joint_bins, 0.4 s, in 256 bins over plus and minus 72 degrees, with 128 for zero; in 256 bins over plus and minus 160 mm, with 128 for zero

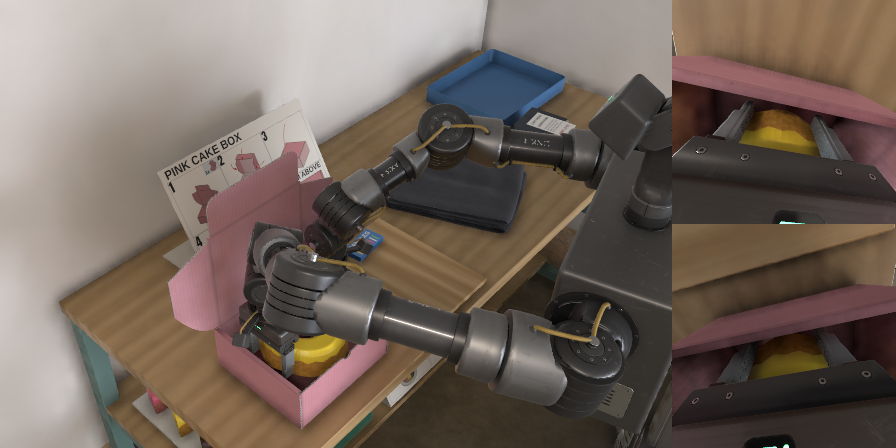R joints 97 -16 -121 59 -65 22 91, 563 48 67, -1 -1 -100, -97 23 0, 80. L joints 100 18 -124 79 -63 15 48, 600 216 67, -1 1 -100, 97 -23 -1, 80. Torso joints 714. Base. Camera 46 980 1188, 37 -67 -64, -88 -48 1

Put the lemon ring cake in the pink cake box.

121 127 125 123 131 125 126 185 121 127 127 124 131 125 126 186 128 128 128 128
